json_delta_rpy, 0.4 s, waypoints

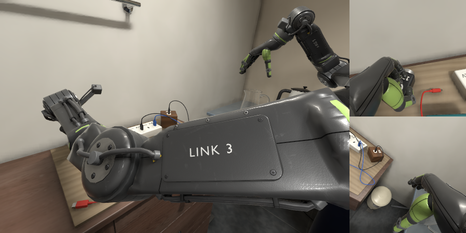R 413 -303 314, 0 0 -100, 100 0 0, 96, tips 15 -12 123, 21 106 124, 4 106 125, -13 107 122, -28 104 102. L 713 301 75, 9 -45 -89, -98 -20 0, 11, tips 18 -29 107, 17 -66 108, 7 -43 74, -10 -40 66, -21 -39 59. Base. Camera 125 431 378, 67 -64 -38, -67 -74 5

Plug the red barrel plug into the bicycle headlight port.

{"right": {"position": {"x": 0.3, "y": -0.4, "z": -0.2}, "rotation": {"roll": 0.1, "pitch": 0.0, "yaw": 0.0}}, "left": {"position": {"x": -5.4, "y": -43.9, "z": -1.1}, "rotation": {"roll": 23.6, "pitch": 4.3, "yaw": -4.8}, "grip": 0.12, "thumb": {"thumb_x": -0.3, "thumb_y": -0.1, "thumb_z": -0.4}, "index": {"index_x": 0.0, "index_y": 0.9, "index_z": 0.0}, "middle": {"middle_x": 0.0, "middle_y": 0.0, "middle_z": 0.2}, "ring": {"ring_x": 0.0, "ring_y": 0.0, "ring_z": -0.2}, "little": {"little_x": 0.1, "little_y": 0.0, "little_z": 0.3}}, "base": {"forward": -0.1, "left": 0.1, "turn_left": 0.0}}
